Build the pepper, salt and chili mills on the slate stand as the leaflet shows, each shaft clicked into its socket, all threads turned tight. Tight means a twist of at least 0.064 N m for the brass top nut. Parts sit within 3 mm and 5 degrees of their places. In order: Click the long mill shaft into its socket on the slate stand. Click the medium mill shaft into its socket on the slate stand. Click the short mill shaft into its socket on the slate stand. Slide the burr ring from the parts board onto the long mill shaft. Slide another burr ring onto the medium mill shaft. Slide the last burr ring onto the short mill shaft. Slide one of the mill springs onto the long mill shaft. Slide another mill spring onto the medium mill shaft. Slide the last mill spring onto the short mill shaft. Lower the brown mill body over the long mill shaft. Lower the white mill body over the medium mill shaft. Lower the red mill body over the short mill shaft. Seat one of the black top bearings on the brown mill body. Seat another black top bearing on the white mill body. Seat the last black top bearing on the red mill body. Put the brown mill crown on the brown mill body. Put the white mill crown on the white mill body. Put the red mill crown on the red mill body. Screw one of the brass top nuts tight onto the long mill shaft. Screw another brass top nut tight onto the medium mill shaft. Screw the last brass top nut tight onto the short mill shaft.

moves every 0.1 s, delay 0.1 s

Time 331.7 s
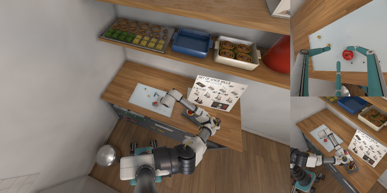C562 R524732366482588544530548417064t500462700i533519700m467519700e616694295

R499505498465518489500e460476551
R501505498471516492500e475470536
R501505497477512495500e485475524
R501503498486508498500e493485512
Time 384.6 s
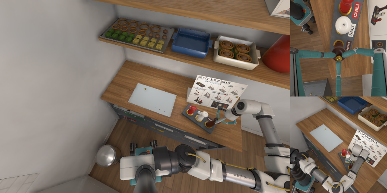C561 R642710307500600500588500547022t500483668i515509668m485509668e636640217

R499499499500462500500
R498499499500464500500
R499499499500475500500
R498499500500487500500
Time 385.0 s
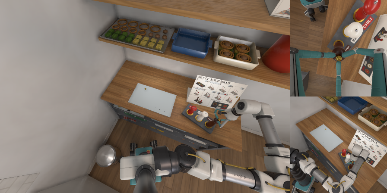C561 R642710307500600500555500584022t500483668i515509668m485509668e636641218

hold
hold
hold
R499498499
hold
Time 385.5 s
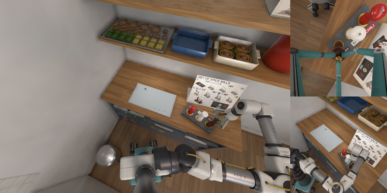C561 R642710307500600500545500589022t500483668i515509668m485509668e636641218

hold
Rt500506500i495498500m505497500
hold
Rt500506500i495497500m505497500
Rt500501499i499499499m502499499
Rt500503497i496497497m505498497
Rt500504497
